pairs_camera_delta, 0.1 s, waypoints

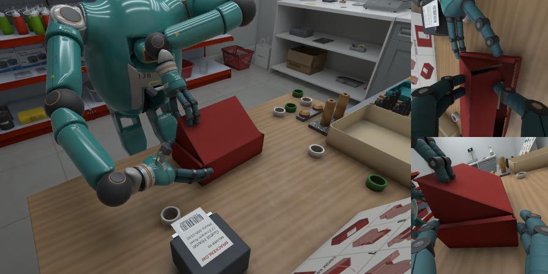R -48 58 715, 61 -22 76, 71 59 -40, 126, tips 0 -75 146, 12 74 147, -12 69 148. L -53 -43 750, 36 93 8, -49 11 86, 44, tips 0 31 145, 12 -30 146, -12 -30 146. Base. Camera 1335, -2 -82 -58

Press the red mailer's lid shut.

R: position x=+0 y=+1 z=+0 rotation rx=-0.1 ry=+0.0 rz=+0.1 grip=-1 thumb thumb_x=+0 thumb_y=+0 thumb_z=+0 index index_x=+0 index_y=+0 index_z=+0 middle middle_x=+0 middle_y=+2 middle_z=-1 | L: position x=-4 y=+10 z=+15 rotation rx=-1.7 ry=+0.7 rz=-1.1 grip=-15 thumb thumb_x=+0 thumb_y=-4 thumb_z=-1 index index_x=+0 index_y=+3 index_z=+0 middle middle_x=+0 middle_y=+3 middle_z=+0 | base forward=+0 left=+0 turn_left=+0.0
